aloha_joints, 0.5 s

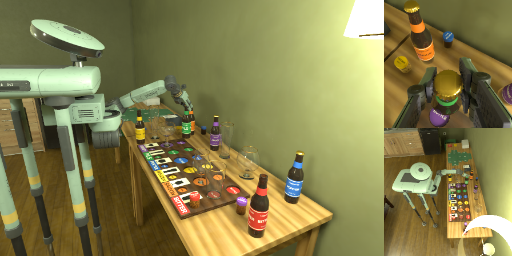R joints -90 95 64 109 115 88 -57, 711 371 260, 55 46 -70, 65 -76 2, 29. Torso joints 599. Base. Camera 310 -991 602, 29 90 -33, 95 -30 2
[-1.564, 1.662, 1.114, 1.898, 2.011, 1.542, -0.988, 0.24, 0.599, 0.000, 0.000, 0.000]

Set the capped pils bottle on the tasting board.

[-1.571, 1.632, 1.037, 2.139, 1.892, 1.537, -0.969, 0.15, 0.599, 0.000, 0.000, 0.000]
